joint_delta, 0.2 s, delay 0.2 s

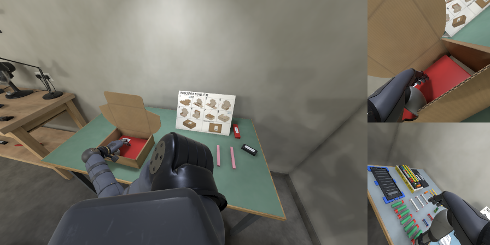R joints 88 104 -107 137 44 -38 45, 400 -360 1023, 17 3 -98, 98 13 18, 94, tips 16 -8 124, 21 100 126, 4 102 125, -12 103 122, -28 102 104. L joints -35 -1 125 73 75 -69 -67, -258 614 852, 9 25 -96, -35 -90 -27, 90, tips 15 6 124, 21 -99 125, 4 -99 125, -13 -100 121, -28 -99 105. Torso joints 773. Base. Head 83 39. Camera 60 85 1495, 9 77 -63, 99 -12 0

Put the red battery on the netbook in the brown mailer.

R500500499500499501500501t500499500i500501500r500500500l499500500 L459492494596454442631475t500483500i500512500m500511500r500513500l500509504 B500500500 E500500
